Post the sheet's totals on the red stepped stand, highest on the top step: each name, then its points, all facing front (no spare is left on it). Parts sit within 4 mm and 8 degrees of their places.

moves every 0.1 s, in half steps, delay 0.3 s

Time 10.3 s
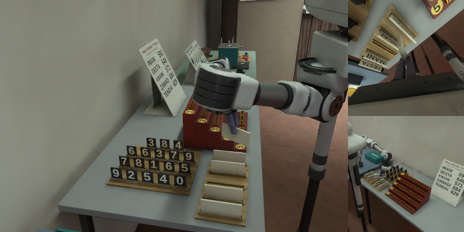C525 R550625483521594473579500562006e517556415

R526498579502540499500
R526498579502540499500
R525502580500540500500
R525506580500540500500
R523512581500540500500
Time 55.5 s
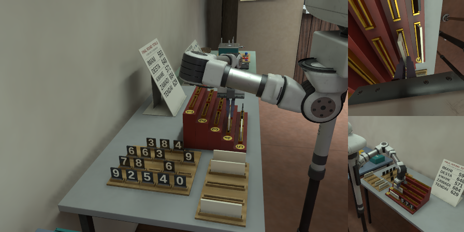C525 R555637537496599483597500477005e513562468

R499522503
R500518500
R500512500500500500512
R500506500
hold
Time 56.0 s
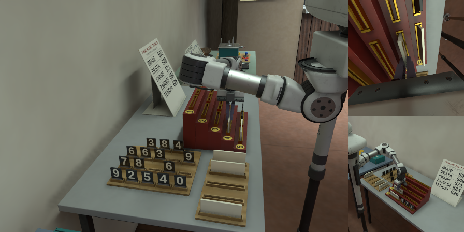C525 R555642537496599483597500476005e513565469

hold
hold
hold
hold
hold
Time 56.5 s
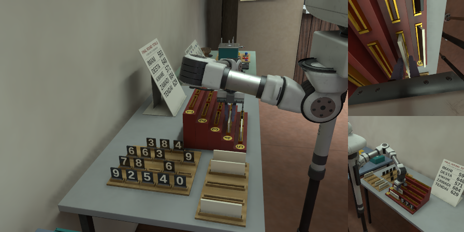C525 R555643537496599483597500476017e513565470

hold
R500476500
R498452497501502502500
R482434485503508501500
R462436466502518499509
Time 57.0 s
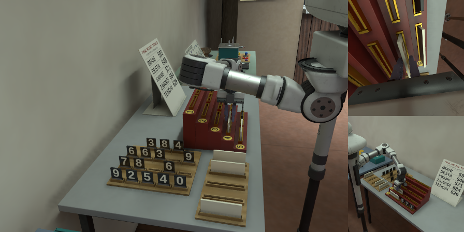C525 R555641537496598483597500476017e513564469

R437446446502528499500
R424464430503536498500e486494391
R414484422503538498500e488510381
R412500421502540496500
R412512421502540499500
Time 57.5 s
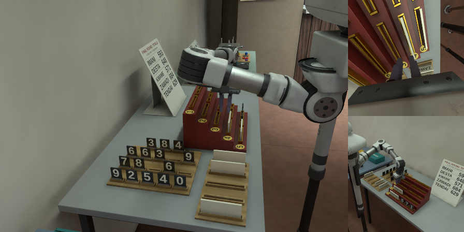C525 R544627528494599487591500459026e512558453

R414518422503542498500
R417518423502542496500
R417518427502542496500
R418516429501540497500
R421516430501540497500
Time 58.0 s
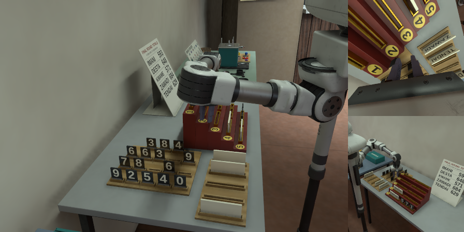C525 R520630506493600493569500428026e512563423

R422512431501542497500
R425510432502542496500
R426506434502542496500
R429502435501542497500
R429498435500542496500
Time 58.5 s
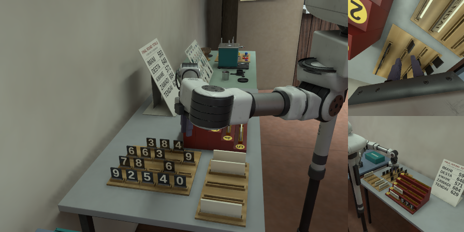C525 R502633491494600497543500410026e519569402

R431496435500542496500
R433496435500542496500
R436500435500542496500
R437512437500540496500
R441526441500540496500
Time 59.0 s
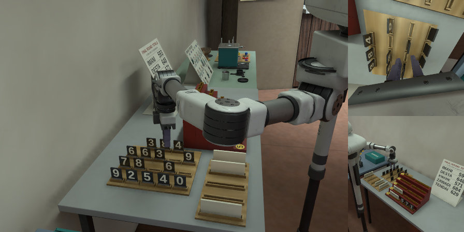C525 R484633474497600500508500400026e525572392

R452542451499534498500
R466554464499526498500
R482550480
R493538492
R500522500
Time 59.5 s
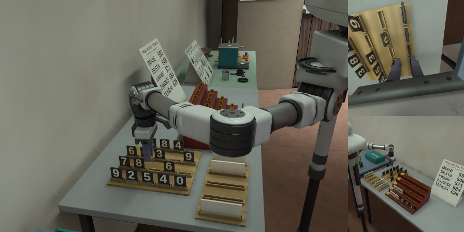C525 R470642460501600500476500403026e527577389

R500514500
R501508502
hold
hold
hold
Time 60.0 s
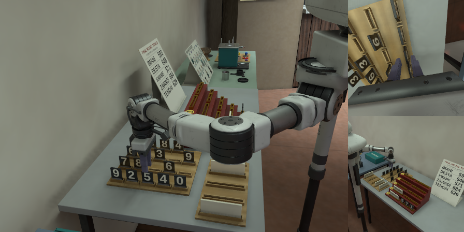C525 R470647460500600500476500403026e527580389

R498512501500502500500
R498526501500502500489
R498534501
R500532500
R500524500e500518500
R500514500e502516499
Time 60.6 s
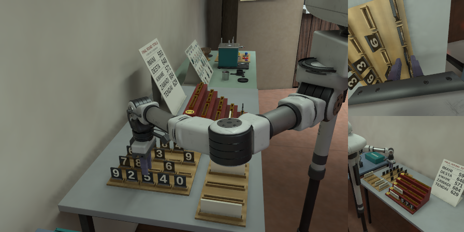C525 R470651460500600500475500403026e526582389

R500506500
hold
hold
R500500500500500500485
hold
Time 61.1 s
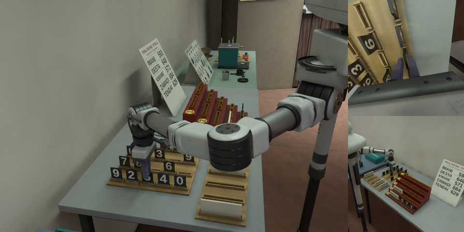C525 R470654460500600500475500403015e526585389

R500498500
hold
hold
hold
R500478500
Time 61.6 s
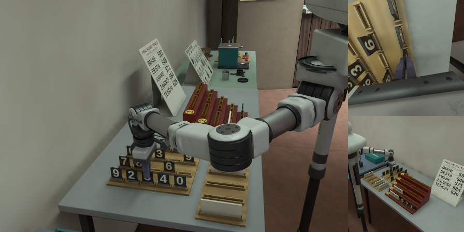C525 R470654460500600500475500403005e526585389

R501454502
R508428514500494500500
R516416532500488500500
R529414555500480500500
R538420571500474500500
R546430577500470500500
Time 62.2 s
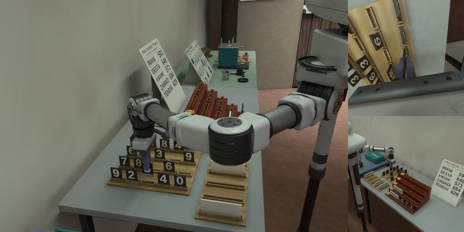C525 R472642463500600500479500402005e526578390

R553436581500468500500
R560444581500466500500
R563448584500466500500
R568456583502464499500
R571458584502464499500
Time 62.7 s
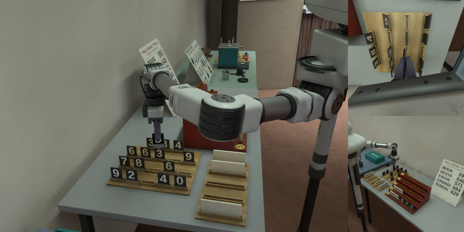C525 R483624482500600500505500400005e521568399

R572464583500464500500
R573468585500464500500
R574474587500464500500
R574478587502464499500
R576486586502464499500
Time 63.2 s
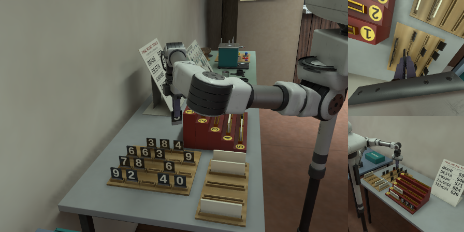C525 R503613505500600500538500407005e516559413

R576494586502462499500
R579502586500462500500
R577506587500464500500
R579510586502464499500
R580514584502464499500
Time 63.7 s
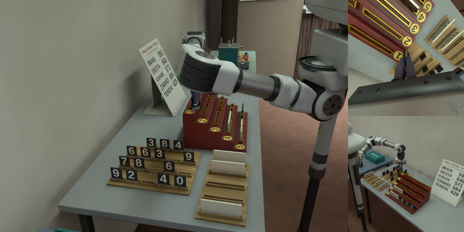C525 R521611524500600500563500422005e513552434

R581516583503462501500e507500597
R580522581501462502500e504526601
R579528579500462500500e507532597
R578536577500462500500e517524599
R577546571502464499500
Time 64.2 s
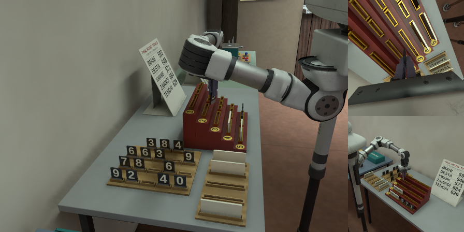C525 R541615545500600500584500445005e514552459

R573556564503466501500
R554564547502474499500
R538566531500482500500
R517554513
R507538505
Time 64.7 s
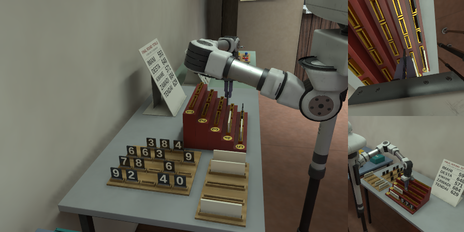C525 R559627562500600500596500472005e519558481

R500524500
R500516500
hold
hold
hold
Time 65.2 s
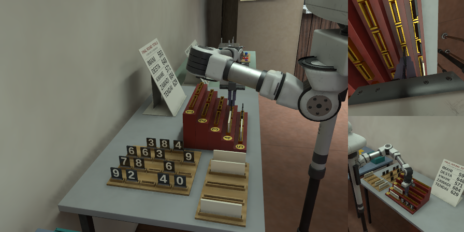C525 R561637564500600500597500476005e520562485

hold
R498508501
R498516501
R498522501500498500500
R500522500
R500518500
R500514500502500499512
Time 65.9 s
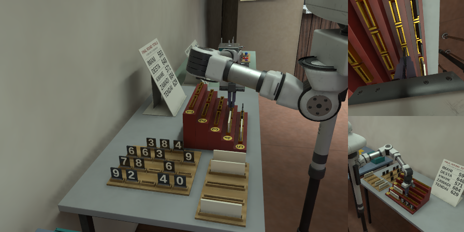C525 R561639564500600500597500476005e520564485

hold
hold
hold
hold
hold
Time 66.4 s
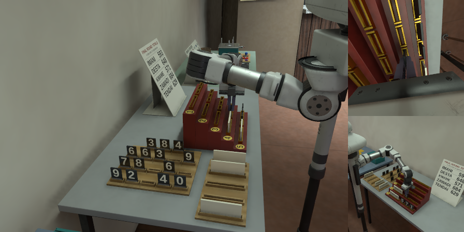C525 R561642564500600500597500477017e519565485

R500478500
R498454497498502501500
R486434483500510500500
R474432466500520500509
R459444448500530500500
R453460437498538501500
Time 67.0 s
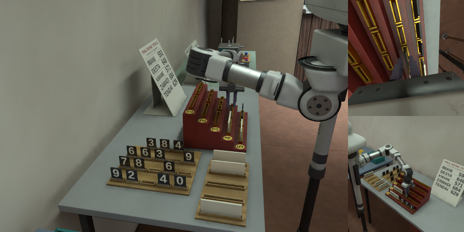C525 R560633562500600500596500472017e519561483

R449478430498540501500
R449490430500542500500
R450498427499540498500
R450500427499540498500
R451500426498540501500
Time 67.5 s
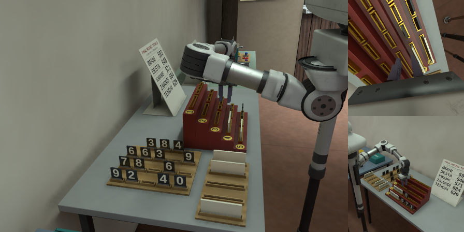C525 R548625546500600501582501443026e513557464

R452500428498542501500
R452500428500542500500
R452504428500540500500
R455508429498540501500
R456510431498540501500
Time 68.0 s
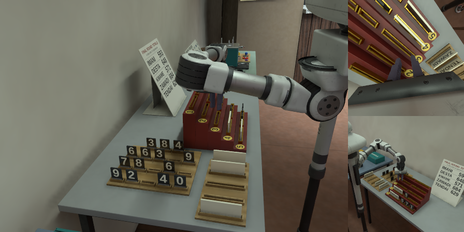C525 R537625530500600501560500420026e510559442

R457510432499540498500
R455512433499540498500
R454514434498542501500
R455514436498542501500
R456516438500542500500
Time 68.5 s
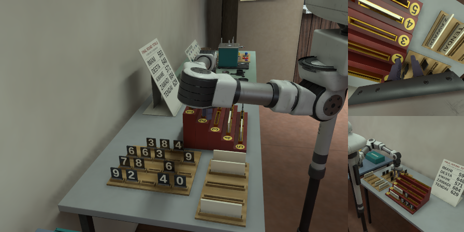C525 R525628512501600500529500404026e512564422

R454520439500540500500
R454530439500540500500
R456540442498540501500
R462552453498534501500
R471558466500524500500
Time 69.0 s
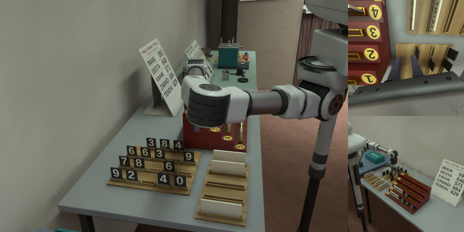C525 R513632497500600501493501400026e517569405

R485552481500514500500
R496538493
R500524500
R501514502
hold
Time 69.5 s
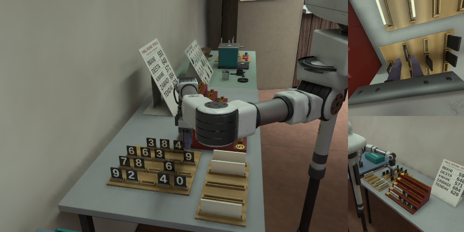C525 R508645489500600500474500403026e520576399

hold
R500500500
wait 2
R500512500500498500500
R500526500500498500489
R500532500
R500530500
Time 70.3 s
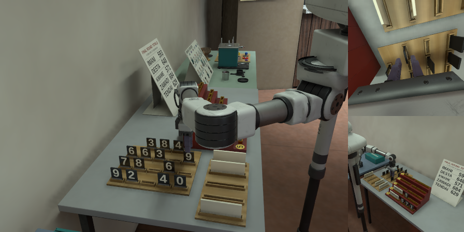C525 R507647489500600500475500403026e520577400

R501522502
R501514502
R500506500
hold
hold
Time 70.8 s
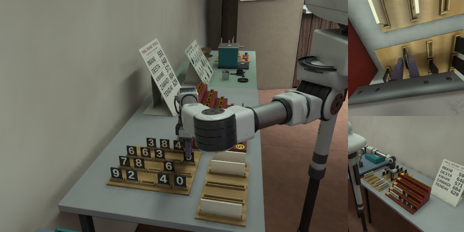C525 R508654489500600500476500403015e519580400

R500500500500500500485
hold
hold
hold
hold
hold
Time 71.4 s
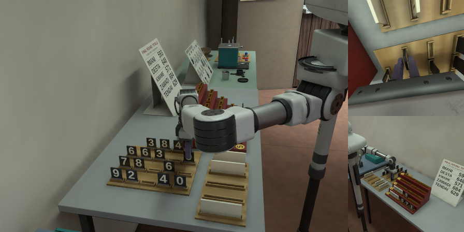C525 R508654489500600500476500403006e519580400

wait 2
R500476500
R503450501500498500500e502482496
R510420513500492500500
R519406530500484500500
R531404551500474500500
R544410565500466500500
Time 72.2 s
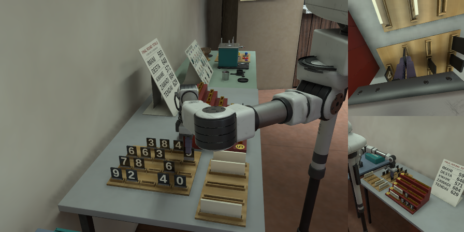C525 R508645490500600500478500403005e519577400

R550422575500462500500
R551434582500460500500
R551448586500458500500
R553458590502458499500
R555468593502458499500
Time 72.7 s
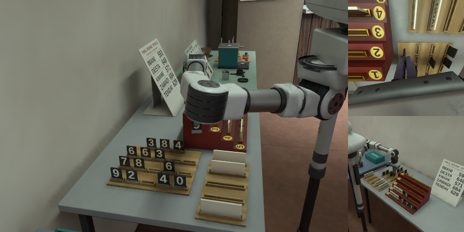C525 R519624506500600500506500400005e514564415

R556476595502458499500
R554482596500458500500
R554488596500458500500
R555492597500458500500
R555496597503458501500
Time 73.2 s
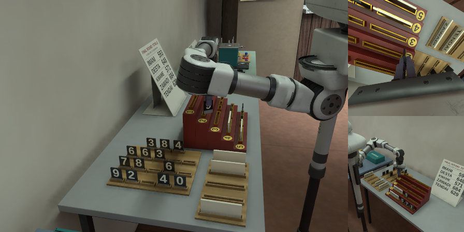C525 R533616529500600500541500409005e511556441

R553500598503458501500
R553502598503458501500
R555506597502458499500
R556510595500458500500
R553516590500458500500
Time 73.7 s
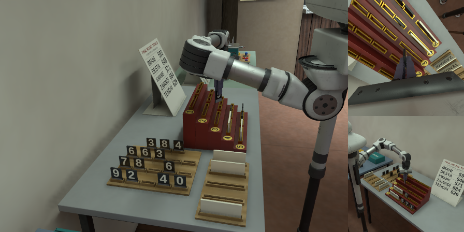C525 R546615554500600500571500430005e516552468

R552522583503458501500
R548536565503458501500
R543550547503462501500
R530564524500468500500
R520568507500478500500
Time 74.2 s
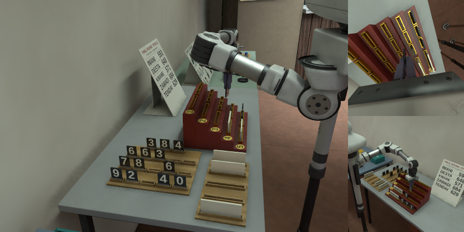C525 R560620575500600500592500460005e526554491

R508560498500488500500
R503542498
R500524500
R502514499
R499506498
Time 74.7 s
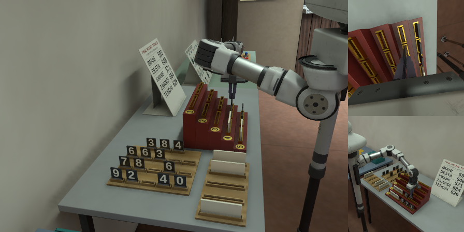C525 R564635578500600500597500476005e527560496

hold
hold
hold
R500508500
R500516500
R502524499
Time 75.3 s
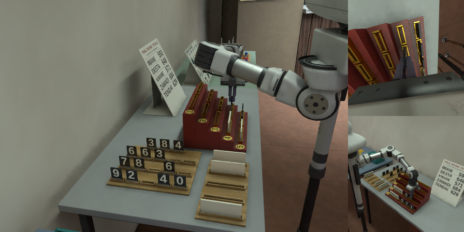C525 R564636578500600500597500476005e527561496

R500524500
R500520500
R500514500500500500512
hold
hold
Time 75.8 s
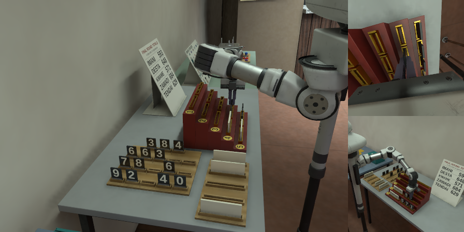C525 R564641578500600500597500476005e527564497

hold
hold
hold
hold
hold
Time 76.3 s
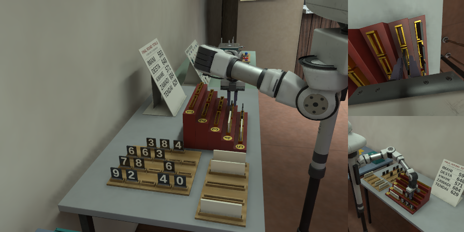C525 R565642577500600500597500476017e527564497

hold
R500478500
R496452498
R480428489500510500500
R459420480500520500509
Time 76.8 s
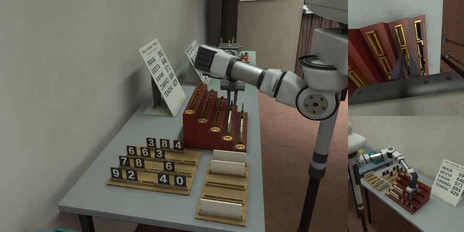C525 R565641577500600500597500476017e527563497

R433426467500530500500
R419438459500536500500
R412456451499540498500
R410466447498542501500
R408476447498542501500
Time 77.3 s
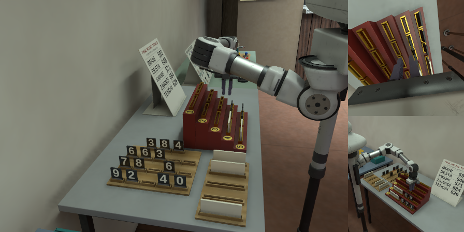C525 R553623572500600500591500458018e522555486

R407482445500542500500
R406488443499540498500
R406490440500540500500
R409494441498542501500
R409498441500542500500
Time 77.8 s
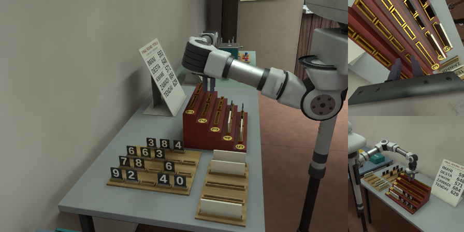C525 R530617558500600500570500429026e515555468

R409504441500542500500
R409508441500540500500
R412514442498542501500
R414518441498542501500
R416524442500542500500
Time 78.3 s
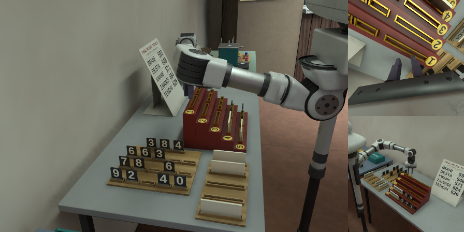C525 R505617542500600500538500407026e511559452

R417530443500540500500
R418538445500540500500
R421544446498542501500
R427558447500542500500
R434568452500540500500
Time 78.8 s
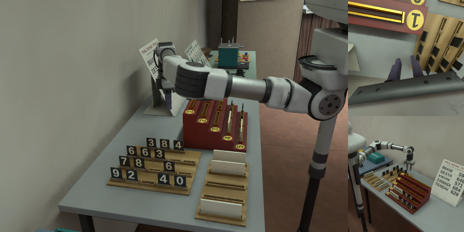C525 R483625528500600500503500400026e509565441

R449576462500530500500
R466572476498522501500
R484558488
R494540497501504502500
R500524500
